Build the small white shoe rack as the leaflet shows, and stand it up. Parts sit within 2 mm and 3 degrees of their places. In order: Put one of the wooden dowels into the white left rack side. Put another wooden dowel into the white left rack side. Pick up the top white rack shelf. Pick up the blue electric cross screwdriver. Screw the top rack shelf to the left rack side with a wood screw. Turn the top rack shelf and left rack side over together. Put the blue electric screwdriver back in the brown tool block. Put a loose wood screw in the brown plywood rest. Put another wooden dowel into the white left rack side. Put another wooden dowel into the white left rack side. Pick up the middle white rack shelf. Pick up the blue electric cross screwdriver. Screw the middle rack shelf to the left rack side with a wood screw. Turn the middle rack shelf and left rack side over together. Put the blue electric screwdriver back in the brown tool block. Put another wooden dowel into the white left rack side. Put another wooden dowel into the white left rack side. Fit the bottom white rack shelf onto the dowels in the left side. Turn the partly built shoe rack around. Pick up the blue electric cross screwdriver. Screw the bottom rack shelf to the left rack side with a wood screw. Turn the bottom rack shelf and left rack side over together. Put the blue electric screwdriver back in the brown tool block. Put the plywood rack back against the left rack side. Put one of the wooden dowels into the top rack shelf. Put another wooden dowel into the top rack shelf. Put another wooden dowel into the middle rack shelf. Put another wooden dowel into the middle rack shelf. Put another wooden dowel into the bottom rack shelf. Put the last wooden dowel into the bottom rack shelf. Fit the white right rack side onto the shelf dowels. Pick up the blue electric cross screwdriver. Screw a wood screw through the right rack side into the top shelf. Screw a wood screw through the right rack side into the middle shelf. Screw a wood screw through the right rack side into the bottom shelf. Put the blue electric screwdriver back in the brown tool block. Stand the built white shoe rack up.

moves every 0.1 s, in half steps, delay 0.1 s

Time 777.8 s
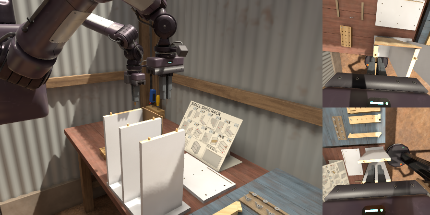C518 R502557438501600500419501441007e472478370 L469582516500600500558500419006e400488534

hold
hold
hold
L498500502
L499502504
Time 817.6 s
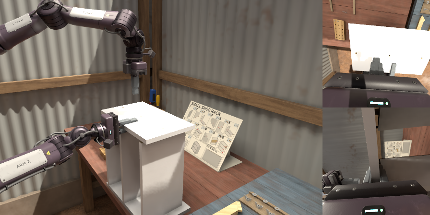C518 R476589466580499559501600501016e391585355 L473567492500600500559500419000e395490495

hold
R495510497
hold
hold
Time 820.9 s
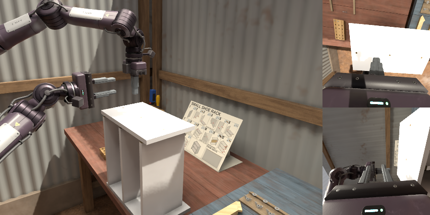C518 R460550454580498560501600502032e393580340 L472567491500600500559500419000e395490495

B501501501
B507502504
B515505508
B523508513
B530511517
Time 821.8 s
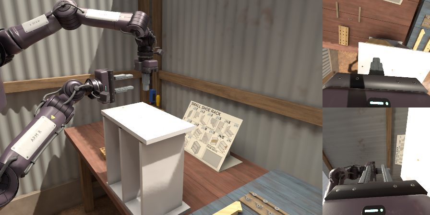C518 R475550475575498566501600502032e420580359 L485567514500600500565500424000e409490513

B542516524
B540515523
B535513521
B529511517
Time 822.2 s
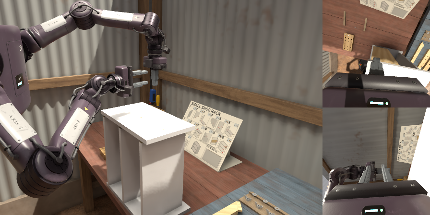C518 R487550496570498571501600502032e440580375 L494567535500600500571500429000e417490529

B523509513
B516506509
B508502505
hold
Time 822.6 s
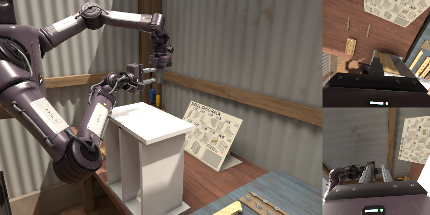C518 R492550507568498574501600502032e448580382 L498567546500600500573500432000e420490535

R497498492
hold
hold
hold
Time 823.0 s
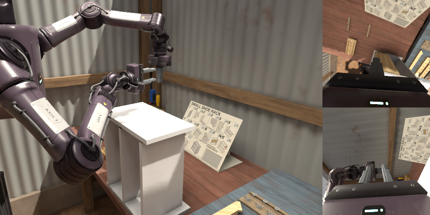C518 R492549506567498574501600502032e448580382 L497566545500600500573500432000e421490535

hold
hold
hold
hold
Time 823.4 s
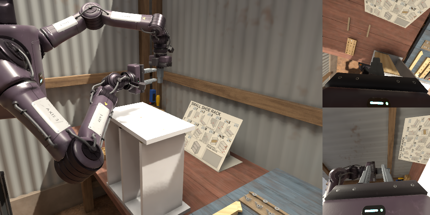C518 R492550507567498574501600502032e448580382 L498567546500600500573500432000e421490535

R501506490486500500468 L487502482500502500500
R508514483470498500500 L479506469500504498500
R511518474460496502500 L477506463502504498500
R512522468452496503500 L477506465502504500500
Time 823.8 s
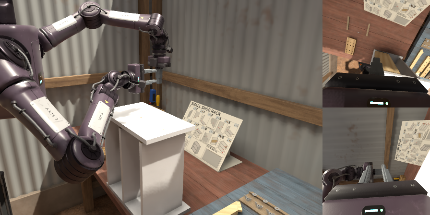C518 R493551505567506574501600491032e450578380 L496568543501600500572499431000e419489537

R512522468452494503500 L479506467500504500500
R512520470456492502500 L482504470500504500500
R508522473458490502500 L482504474500504500500
R507522475460488502500 L483506476498504500500
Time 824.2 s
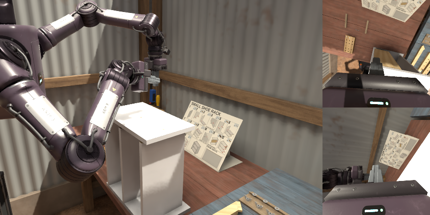C518 R497556497563534569501589455000e450579383 L491569535501600501570500428000e415487541

R507522475460488503500 L483506476498504500500
R505520475464488505500 L485504478
R502512484470488502500e550454538 L487502480500502500500
R500510486472488502500e596396463 L487502480
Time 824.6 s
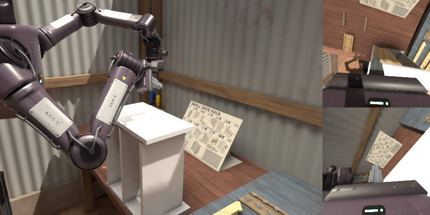C518 R498560492556553563504575434000e453577397 L488571530501600500568499427000e414487543

R505514477472490504500e594374438 L489502479500502500500
R508516471473488506500e570378448 L487502480500504500500
R506518469465482509500e559364458 L482504472500504502500
R507522463455476510500e548352467 L478504469500504500500
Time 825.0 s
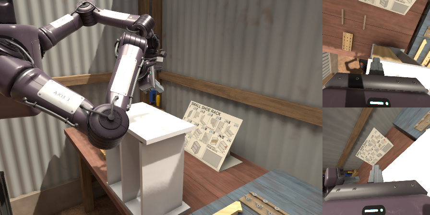C518 R500564488550567555510559420000e470549385 L486571526501600500566499425000e413487543

R510522458451472513500e530366486 L477506467500504500500
R510522456454470514500e516380498 L477506467500504500500
R508520458456468514500e508394511 L477506465500506500500e505502495
R508520458458466516500e502406526 L477506463500506500500e503502495
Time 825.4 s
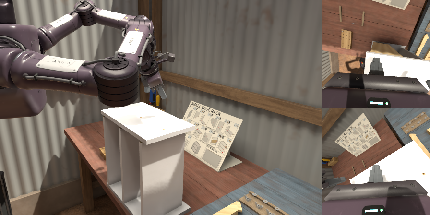C518 R503569479533587536524530408000e474522384 L482573519501600500564500423000e412487544

R506518459460466520500e497416537 L479506465500504500500
R506516459462466519500e492422546 L477508465500504500500
R505514465468470519500e489432552 L477508465500506500500
R504512469474474518500e490448556 L479510469
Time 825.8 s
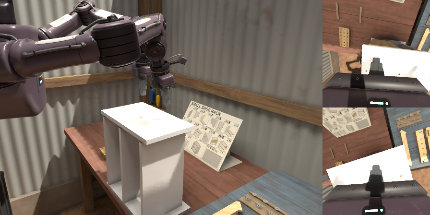C518 R505574470513598515545507411000e472505392 L478575511501600500561500421000e412487544

R502508473478478515500e489462552 L485518478498502500500
R503510479484482512500e490474548 L490528487
R502518488491490507500e493484535 L495532495
R499528492495494505500e495492523 L498528498500502500500
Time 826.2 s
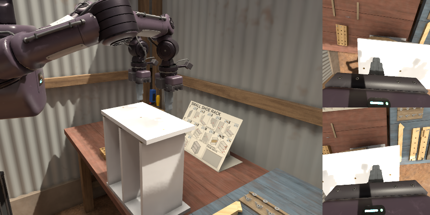C518 R506576465502600502557501418000e471499399 L475579507500600500560500420000e413488545

R495532495e498498516 L498514498
R496528499e500500512
R496516499e499502508 L496498499
hold
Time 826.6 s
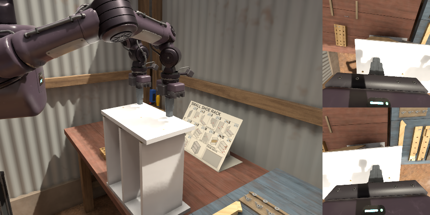C518 R507582465499600500560500420000e470498401 L476583507500600500559500419000e414490545

hold
hold
hold
hold
L500500498
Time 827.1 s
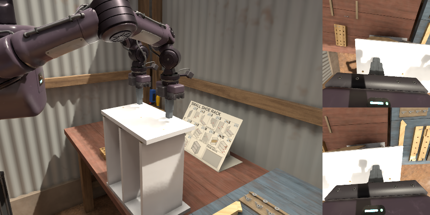C518 R507583465500600500559500420000e470497401 L475583507500600500559500419000e414490545

hold
hold
L498500500
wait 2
R498514500e499502510 L496512499
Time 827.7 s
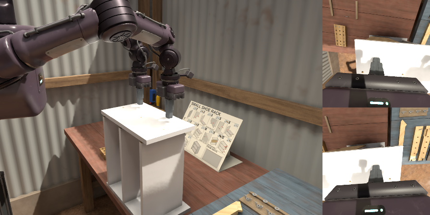C518 R507583465500600500559500420000e470498401 L476583507500600500559500419000e414490545

R498528500e500502514 L496526501
R498530500e502508512 L496532501
R498526500e503514510 L498528500
R498526498e505518507 L496528499
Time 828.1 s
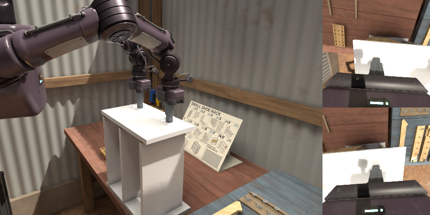C518 R507587465500600500559500420000e470498402 L476587507501600500559499419000e416492545

R498534498e505520507 L498536498
R498534498
L498532498
hold
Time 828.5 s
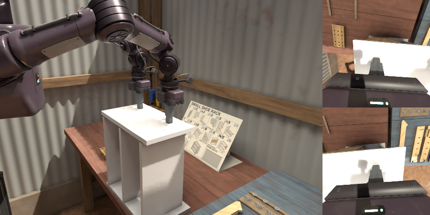C518 R507588465501600500559500419000e470498403 L476588507501600500559499419000e416493545

hold
R498510498 L498510498
R493490495 L494490497
R475480483 L475482483
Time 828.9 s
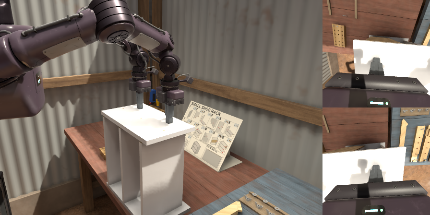C518 R507588465499600500560500420000e470499404 L476588507500600500559500419000e416493544

R451476466 L453476466
R424482448 L426482448
R413490437e494488424 L413490439e491490505
R419498441e491492435 L422498444
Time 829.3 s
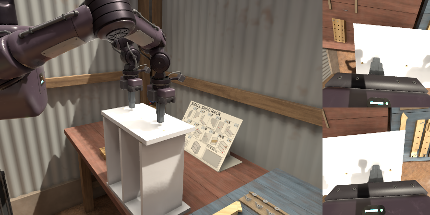C518 R493585455500600500559500420000e469495387 L462585497501600500559499419000e412490547

R437502452 L437502454
R457510470 L457510468
R473516483 L473514480
R485524492 L484522490
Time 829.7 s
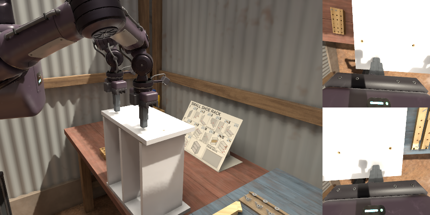C518 R483586447500600500559500420000e467496378 L452586489500600500559500419000e412490547

R492528497 L492526497
R494528499 L494528501
R494536499 L494534501
R496538499 L496536501
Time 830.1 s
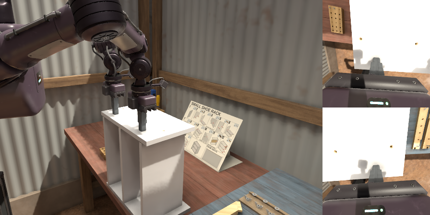C518 R483588447501600501559500419000e468497378 L452588489502600500559499419000e414492547

L496534501501500504500
hold
hold
hold
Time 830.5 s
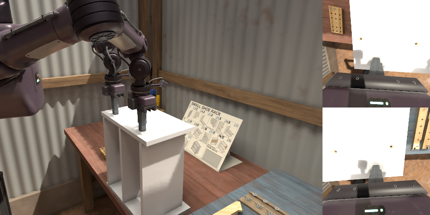C518 R483588447501600501559500419000e468497378 L452588489502600500559499419000e414492547

hold
R494514499 L496514501
R496494501e496492501 L498494502
R509482509e497486510 L510482511
R525476523e502486526 L525476523
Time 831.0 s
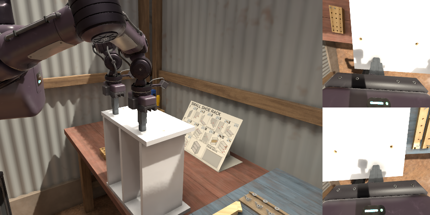C518 R483588447500600500559500420000e467497378 L452588489500600500559500419000e413492547

R546482540e509492551 L546484540
R564494554e512500573 L564496554
R573502559 L572504557
R570506553 L568506551
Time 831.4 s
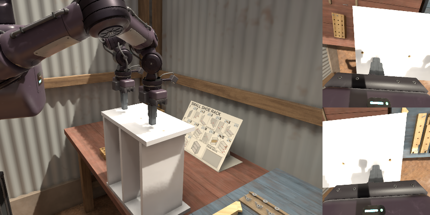C518 R493585455499600500559500420000e469495388 L462585497500600500559500419000e413491547

R554508539 L554506539e514502486
R534510524 L534508526
R514516510 L514514512
R500524500 L502522502
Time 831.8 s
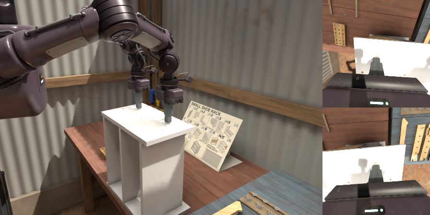C518 R507587465499600500559500420000e470498402 L476587507500600500559500419000e416492545

R498528498 L498526498
R498536498 L498534498
R498538498 L498536498
hold
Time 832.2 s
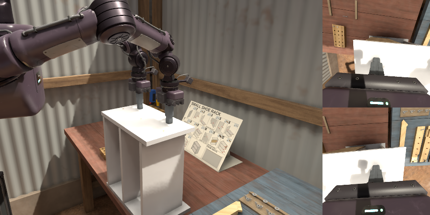C518 R507589465501600501559500419000e470499403 L476588507502600500559499419000e416493545

hold
R498510498 L498508498
R498484498e493484495 L498482498
R495456497 L498456498
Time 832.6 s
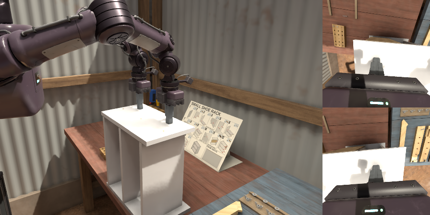C518 R507589465500600500559500420000e470500404 L476589507500600500559500419000e417493544

R492436497e486462498 L491438495
R485454496e490474503 L485456494
R490482497
R498500498 L498500500
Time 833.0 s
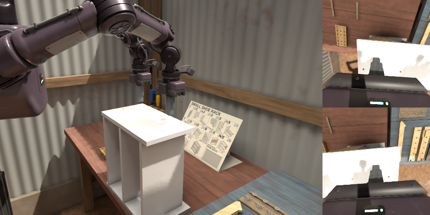C518 R507579465500600500559500420000e468493402 L476579507500600500559500419000e413489545

hold
hold
hold
B501501500
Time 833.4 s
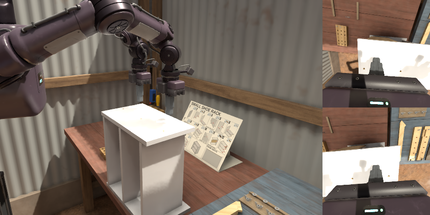C518 R507580465499600500559500420000e468493402 L476580507500600500559500419000e414489544

B501506499
B503512497
B505518496
B507524495
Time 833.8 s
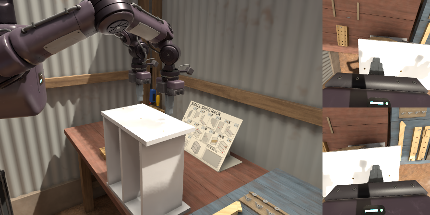C518 R506579466500600500559501419000e467493406 L476579509500600501559500419000e414489549

B508531494
B510536493
B511541492
B512545491
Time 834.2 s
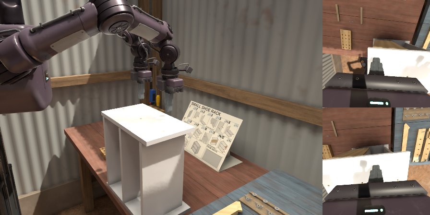C518 R506580479499600500557500418000e465493420 L476580522500600500557500418000e415489564

B514549490
B515553489
B516557489
B516559488
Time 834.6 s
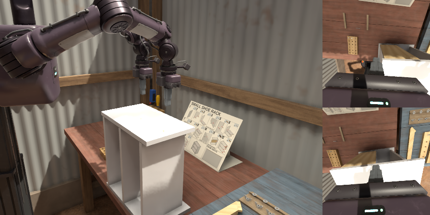C518 R506579495500600500555500417000e464493435 L477579539500600500555500416000e417489580

B517561488
B518563487
B518564487
B518564487
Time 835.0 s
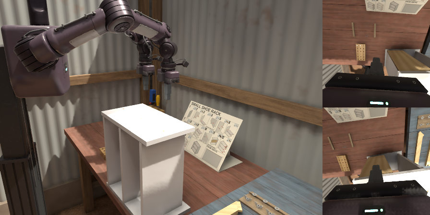C518 R506579521500600500552500414000e462493465 L479579566500600500551500414000e422489612

B518563487
B517562487
B517561488
B516559488
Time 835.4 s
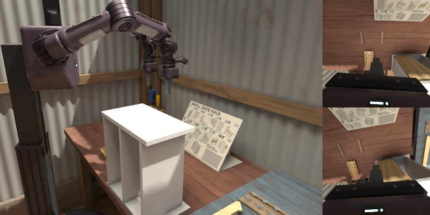C518 R508580544500600500548500412000e461493490 L483580590500600500548500412000e427489639

B515555489
B515552490
B514549490
B512545491
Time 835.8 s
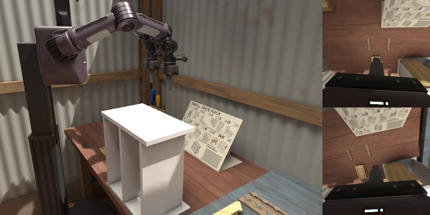C518 R510579565500600500545500411000e461493511 L486579611500600500545500411000e432489661

B511539492
B510534493
B508529494
B506523495
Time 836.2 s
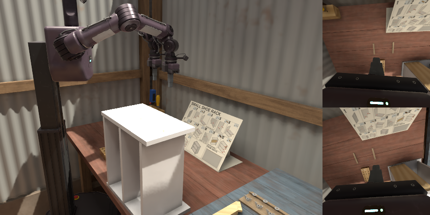C518 R512579579500600500543500410000e462493525 L489580626500600500543500410000e436489675

B504516497
B503510498
B501505499
hold
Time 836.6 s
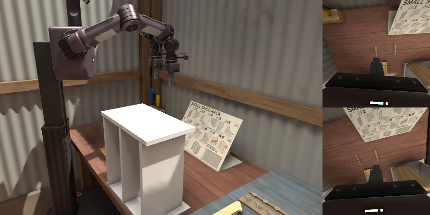C518 R512579584500600500542500409000e462493530 L490580631500600500542500409000e437489680

hold
hold
hold
hold
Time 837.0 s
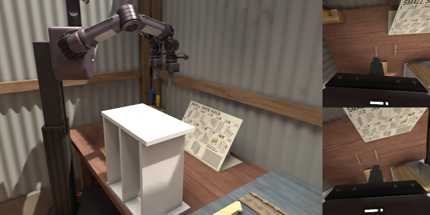C518 R512579583500600500542500409000e462493530 L490579631500600500542500409000e437489680

L494512541500512498540
L491526582500526498540
L487532609500534498540
L484536621500540498540
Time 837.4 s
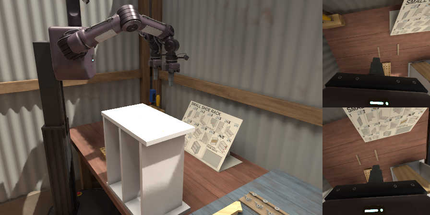C518 R513580583500600500542500409000e462493530 L490582639501600500533500406003e434490686

L487538625500544500540e462528562
L487540623500544500538e466542559
L487542623502544500500e465542553
L487540623502544500500e466540545
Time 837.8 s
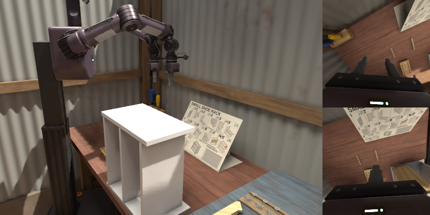C518 R512579584500600500542500409000e462493530 L487591667501600499502499400061e424496701

L487538623502544500500e469548541
L485538623502544500500e472546534
L485538623500544500500e477540525
L487538623500544500500e484538518
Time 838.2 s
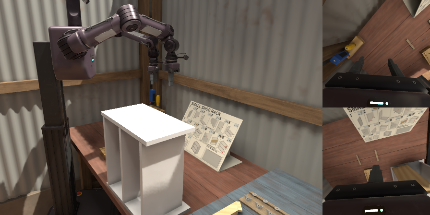C518 R512579584500600500542500409000e462493530 L484601698501600499465500406070e414507713

L486538621502544500500e495538511
L488538621502544500500e506536503
L488536617502544500500e514534498
L487534609502542500500e523538493
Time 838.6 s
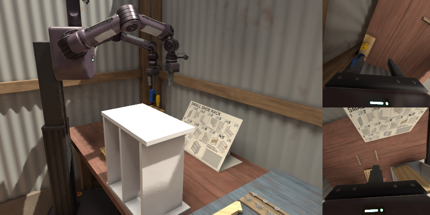C518 R512580584500600500542500409000e462493530 L482611726500600499437499423070e413515715

L489528592502534500500
L490524574502528500500
L495520549502520500500
L496520527500512500500
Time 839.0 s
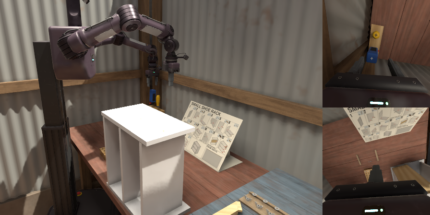C518 R512580584500600500542500409000e462493530 L480617744500600500421499439070e416519713

L497522508
L496522501
L497514496
hold
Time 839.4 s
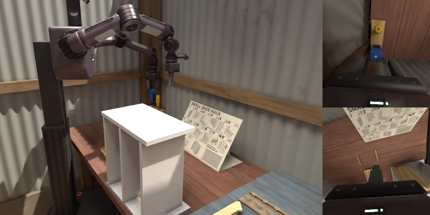C518 R512580584500600500542500409000e462493530 L480622748499600499418499443070e420523711

hold
hold
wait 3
L495496493
hold
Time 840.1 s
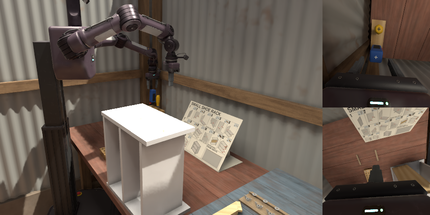C518 R512580584500600500542500409000e462493530 L480623748500600499418499443070e420523711

hold
L495496497
hold
L497500496
L499520494502502500500
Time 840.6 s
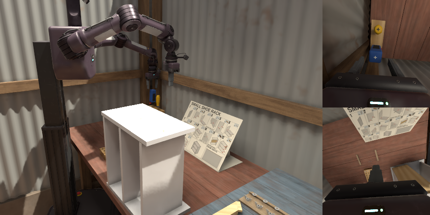C518 R512580584500600500542500409000e462493530 L480623747500600499418499443070e419523711

L503542494
L501554494
L499556496
L497556496502500498500
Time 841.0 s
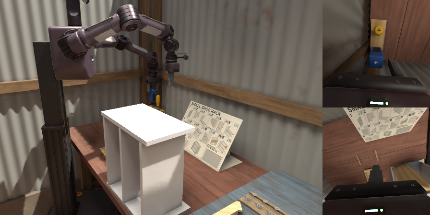C518 R512580584500600500542500409000e462493530 L481631747499600500417499444070e423528709

L495552497
L494542497
L495530497
L497514496
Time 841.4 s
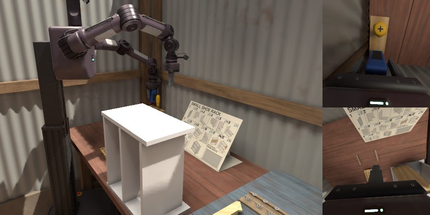C518 R512580584500600500542500409000e462493530 L481643747500600500417500444070e425536706

hold
L495496497
L494496497500500500460
L494496497500500500460
